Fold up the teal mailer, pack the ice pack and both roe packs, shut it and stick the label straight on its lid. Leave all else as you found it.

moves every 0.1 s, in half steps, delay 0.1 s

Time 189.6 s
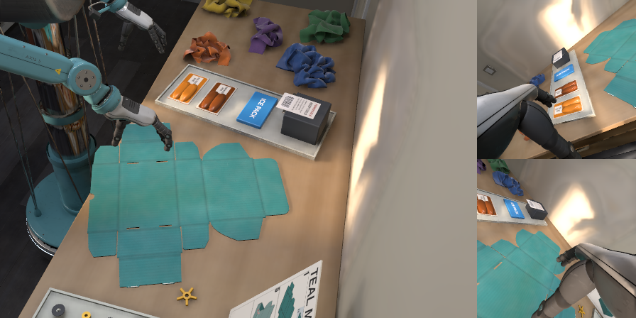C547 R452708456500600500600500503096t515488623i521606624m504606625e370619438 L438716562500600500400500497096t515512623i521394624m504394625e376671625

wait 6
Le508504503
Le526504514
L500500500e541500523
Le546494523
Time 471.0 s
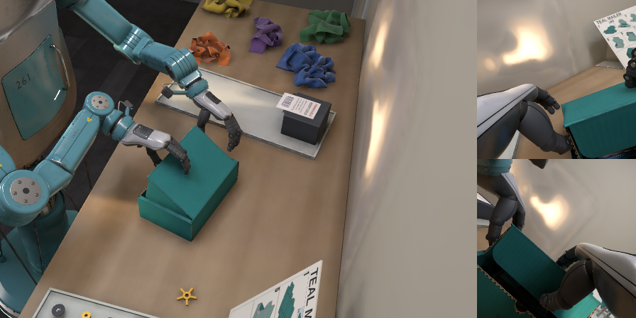C547 R469729457549585482577448463055t515514625i521581625m504587626e399702406 L495733483504591460406517529060t515490625i521416626m504416625e432717568

R494516507504502529500
R494514507508502536500i500494500
R493514508512500536500
R490514507514500535500 Lt498504499
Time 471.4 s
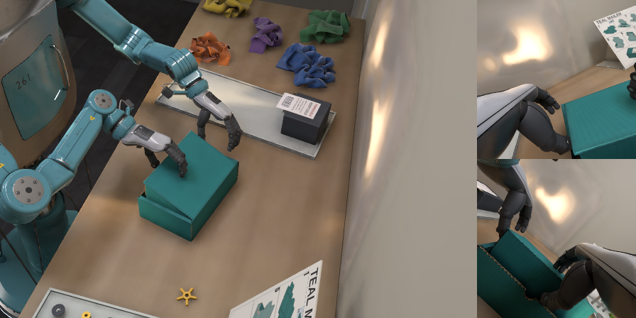C547 R467732458531594486585466460053t515515624i521582625m504584625e401701408 L496733483504591460406517529060t515490625i521416626m504416625e432717568

R490520507516500534500t501505500i500492500m500498501e506496504
R491524504516500534500t501495501i500501500m500497501
R495518503510500522500
Rm500498500
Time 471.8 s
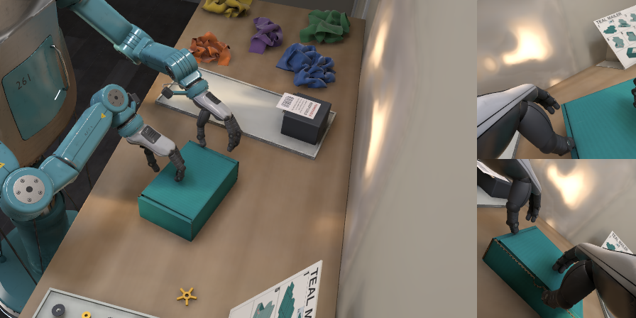C547 R464736460508600496590491457049t515517624i521579625m504583626e402701409 L496733483504591460406517529060t515491624i521416626m504416625e432717568

hold
R500504500501500502500m500497500 Lt499504501
Rm500496500
hold
R501490493501496502500t500501500m500499500 L499498503t500496501i500504500m500505500
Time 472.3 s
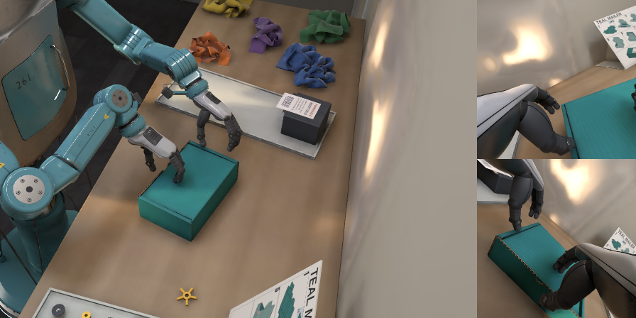C547 R464736460507600497590493457055t515513625i521581625m504584625e402701409 L496733483504591460406517529060t515491624i521416626m504416625e432717568

R503458479501490502500t500505500i500497500m500498500 L505462511501500497500t500489500i500510500m500511500
R507438464501482502500t500511498i500493499m500498499 L519436531500500491500i500512500m500512500
R511452453501472502500t501517497i500489499m500495499 L535446557504500485500t500490500i500512500m500512500
R518476448499466503500t500499500i500499500m500497500 L545472574507500481500t500491500i500506500m500505500
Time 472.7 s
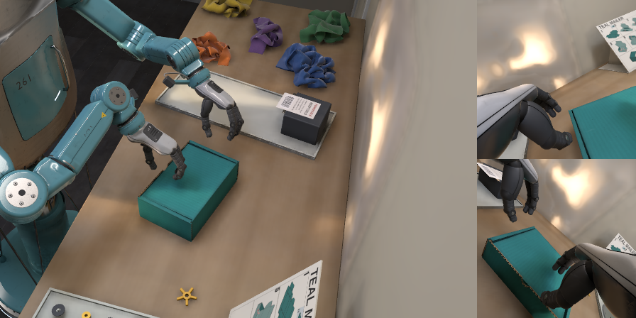C547 R464728455506600498594494466044t516520624i521577625m504581625e401698404 L498725488507592461406520529040t515481625i521426626m504426625e434715569

R520486444500464504500 L550486580508500479500t500497500i500505500m500505500e498478563
R519488445502464504500t499492502i500504501m500499501 L551492582507498477500t500496500e492478563
R519488445502464504500t499497500 L552494584507498477500t500496499i500505499m500503499e490480560
R520488447502464504500t500501500i500499500m500499500 L550494585510500478500t500498500i500501500m500501500
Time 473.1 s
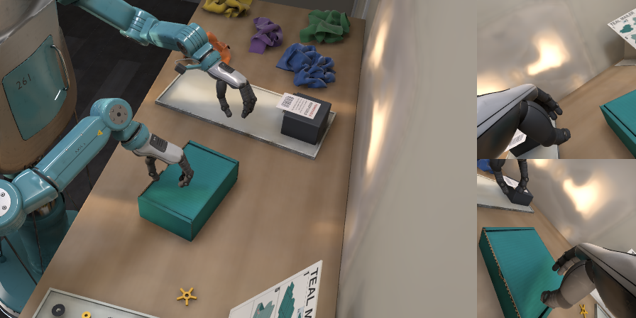C547 R468724443503600499600497492045t515517625i521577626m504578625e395691392 L509722505522591466410533530028t515476625i521432626m504432625e434710582

R520488447500464504500t500501500m500498500 L552494584510500478500
R519488445499464503500t500502500m500499500 L551494582507498477500
R519488445501464502500t500506499i500496499m500498499 L551494582507498477500
R515492456501472502500t500502500i500499500m500499500e490476483 L549494581508498479500
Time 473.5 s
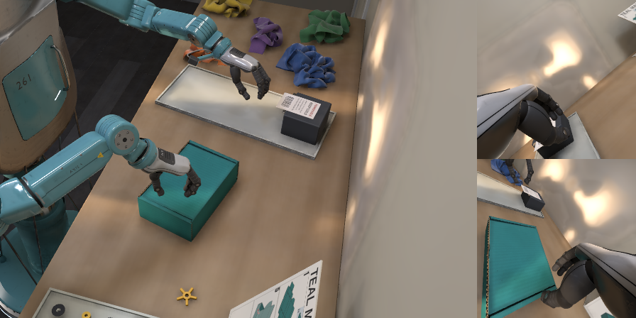C547 R473722431500600500598500522041t515520624i521575625m504576625e390685384 L522720525539588472418547532026t515474625i521433626m504433625e431705595

R509494476501486502500t500506499i500496499m500497499 L549498581508498479500
R502500495500496500500t500498500i500500501m500499500 L539512570504498476500
L521532550498500472500
L506538528495500476500
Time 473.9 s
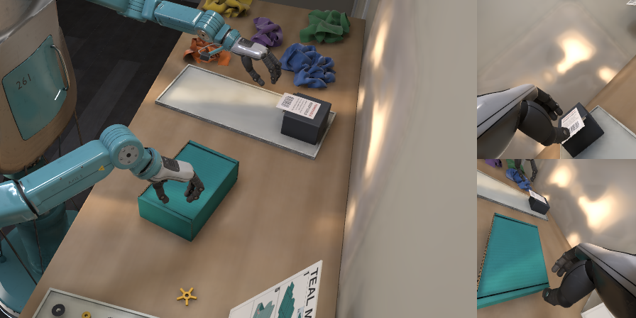C547 R474721428500600500596500528037t515522624i521573625m504574625e389683383 L530721538552582475425558533026t515474625i521433626m504433625e429702599

R500500500 L499526512
hold
hold
hold
hold
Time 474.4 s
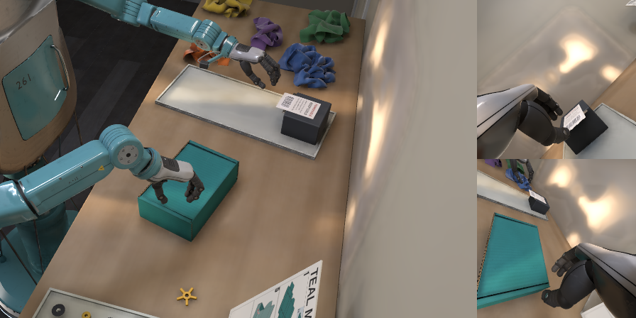C547 R474721428500600500596500528039t515520624i521574626m504574625e389683383 L531725541558577474430564532026t515474625i521433626m504433625e425706600

L515518493496500491500
L527538487493500485500
L532548483492498484500
L532540483493498485500
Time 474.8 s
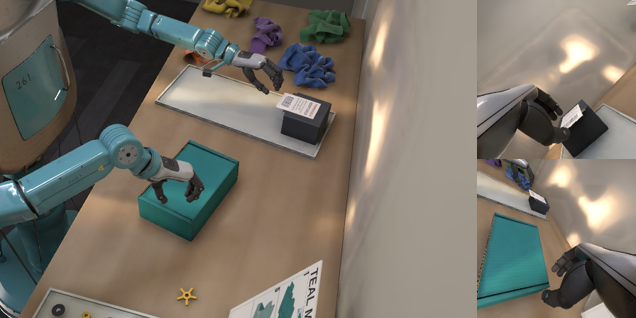C547 R474721428500600500596500528039t515520624i521574626m504574625e389683383 L536731539564571471436571529026t515474625i521433626m504433625e425711593

L530528484495500489500
L529516487497500495500
L529508487
L527502487t500497500i500503500m500503500
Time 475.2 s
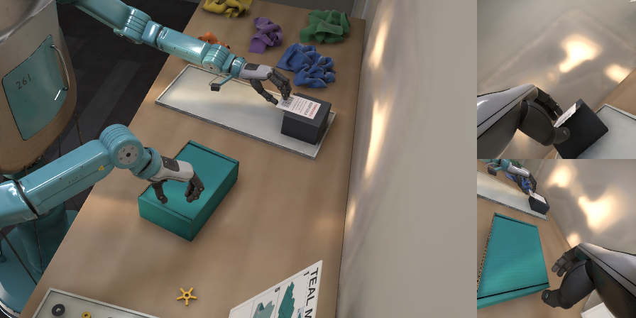C547 R474721428500600500596500528039t515520624i521574626m504574625e389683383 L541735536568567469439574527026t515474625i521433626m504433625e428712587

L516496492t500496499i500504499m500502499
L504492498t500497500i500503500m500502500
L499490503i500502500
L499490503t500496499i500503499m500502500
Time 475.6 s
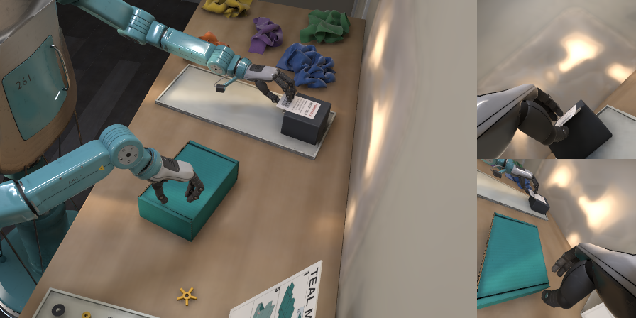C547 R474721428500600500596500528039t515520624i521574626m504574625e389683383 L544734535568567469439574527020t515471624i521436626m504435625e432711585

L500492500t500496500i500505500m500504500
L500494500t500496500i500505500m500505500
L502494499t500497500m500505500
L502494499t500496500i500503500m500505500
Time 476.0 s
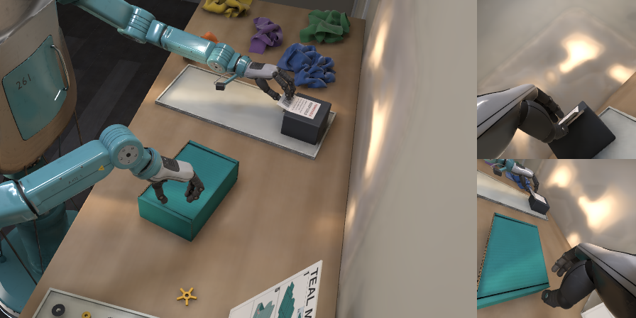C547 R474721428500600500596500528039t515520624i521574626m504574625e389683383 L544732535568567470439574527012t515467624i521441625m504439625e432711585

Lt499500500i500501500m499500500
Lt500496499i500503499m500501499
Lt500499500i500502500m500502500
Lt500496500i500505500m500505500
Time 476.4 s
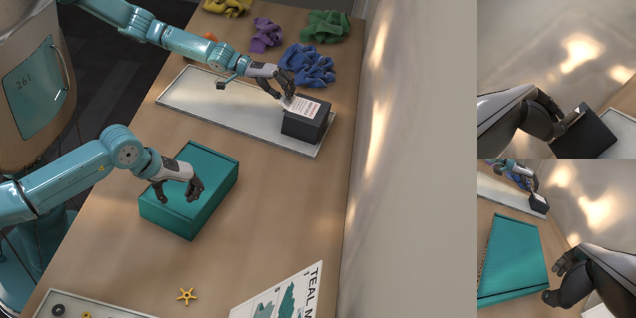C547 R474721428500600500596500528039t515520624i521574626m504574625e389683383 L544732535568567470439574527006t515464624i521444625m504442625e432710585

hold
Lt500496500i500505500m500505500
Lt500496500m500504500
Lt500496500i500501500
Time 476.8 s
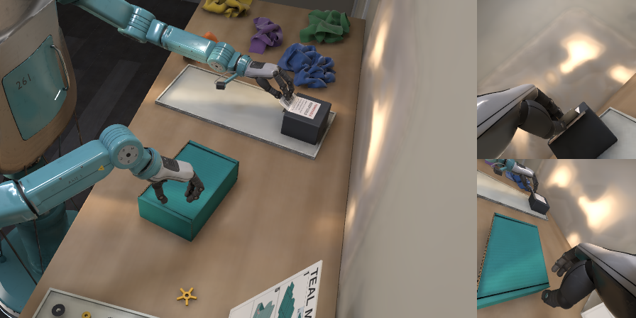C547 R474721428500600500596500528039t515520624i521574626m504574625e389683383 L544731535568567469439574527000t515462625i521448626m504447626e432710585

Lt500499499i500502499m500501499
Lt500495498i499505498m500502498
Lt501491497i499508497m500503498
Lt501489496i499508497
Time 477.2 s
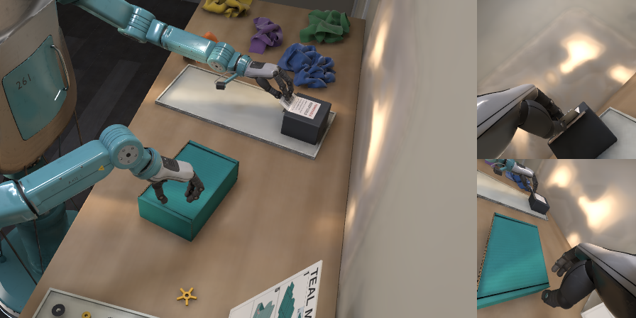C547 R474721428500600500596500528039t515520624i521574626m504574625e389683383 L544732535568567469439574527000t515461624i521448626m504448625e432710585

hold
hold
Lm501503499
Lt501491497e503496505
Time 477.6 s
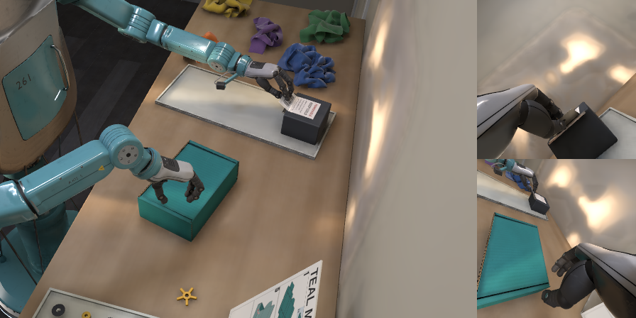C547 R474721428500600500596500528039t515520624i521574626m504574625e389683383 L544732534568567469439574527000t515460624i521449625m504448625e432710585

hold
hold
Le503494505
hold
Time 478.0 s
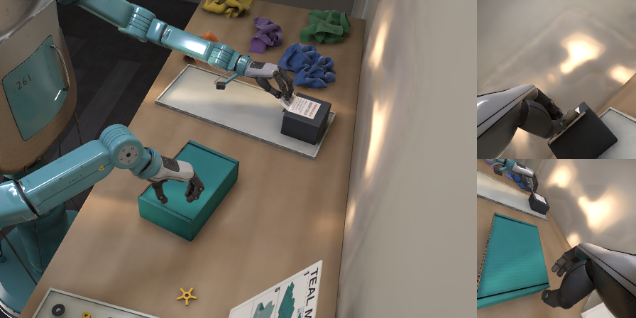C547 R474721428500600500596500528039t515520624i521574626m504574625e389683383 L544732534568567469439574527000t515460624i521449625m505448625e432710586

hold
Le503492505
R499500498 L502492499
L504476498
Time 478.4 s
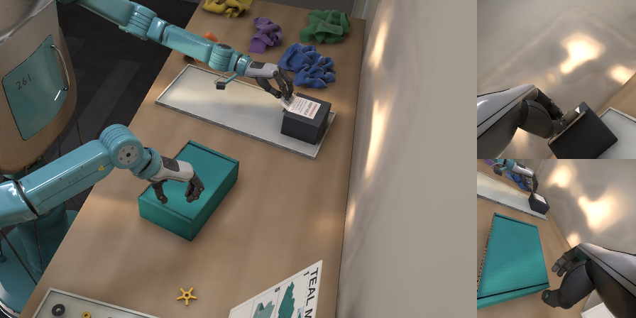C547 R474721428500600500596500528039t515520624i521574626m504574625e389683383 L544731534568567470439574527000t515460624i521449625m505448625e433708587

R498500496 L506456495
R498500496 L510440493
R498500496 L510428489e532438531
R498500496 L504424480e530434528
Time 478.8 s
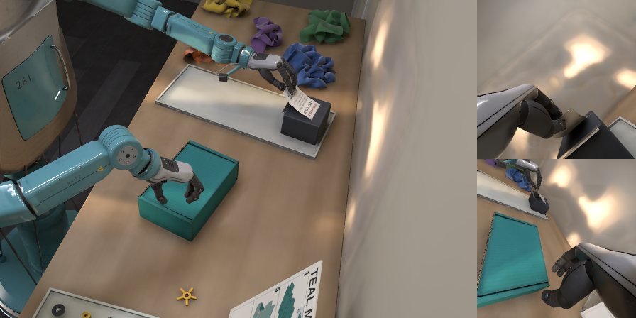C547 R473721427500600500596500528039t515520624i521574626m504574625e389683383 L546721533568567470439575527000t515460624i521449625m505448625e437702591

R498500496 L484440466499502498500e516456521
R497500497 L454466444497502495500e498492510
R497500497 L432488430497502495500
R498500496 L426496426497502495500
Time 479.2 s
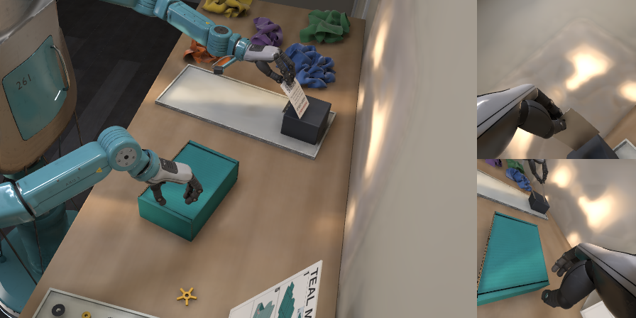C547 R473721426500600500596500528039t515520624i521574626m504574625e388683382 L538711522569565468441576527000t515460624i521449625m505448625e439694595

R498500496 L426500426497504495500
R498500496 L427502424497504495500
R498500496 L425502424497502495500
R498500496 L425502424496502495500e491534471
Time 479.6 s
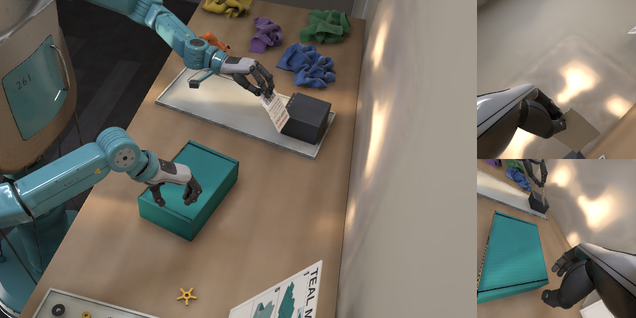C547 R473721426500600500596500528039t515520624i521574626m504574625e388683382 L524711508571562466444579527000t515460624i521449625m505448625e437700593

R498500496 L425500424495502494500e491534467
R498500496 L426500426497504493500
L426502426497504495500
R497500497 L425502424497502495500
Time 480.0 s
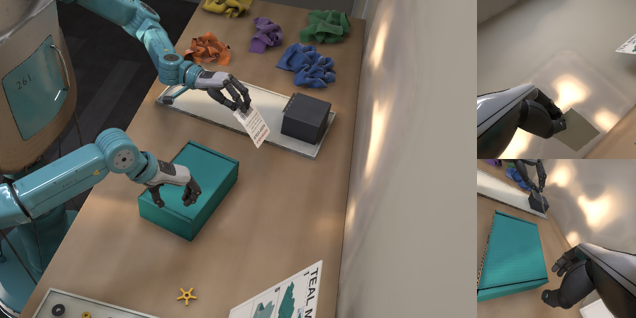C547 R472721425500600500596500528039t515520624i521574626m504574625e387683381 L507711490573557463449582525000t515460624i521449625m505448625e434710584

L425502424497502495500e486538445
R498500496 L425502424497502495500e487532444
R498500496 L426500426497502495500
R497500495 L426500426497504495500
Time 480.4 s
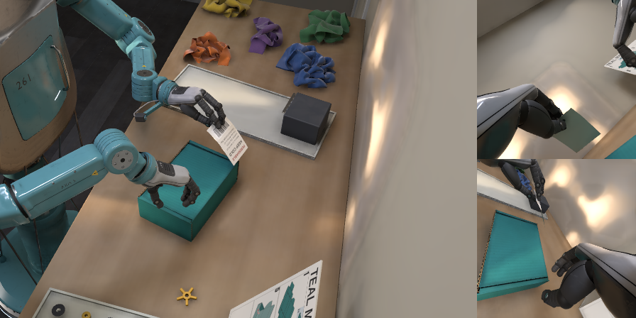C547 R472721424500600500596500528039t515520624i521574626m504574625e387683381 L493711476575554461452584524000t515460624i521449625m505448625e431716575

L429504427497504495500
R498500496 L437508430497502495500e475524437
L446514437e479518441
R498500496 L461524443e485510449
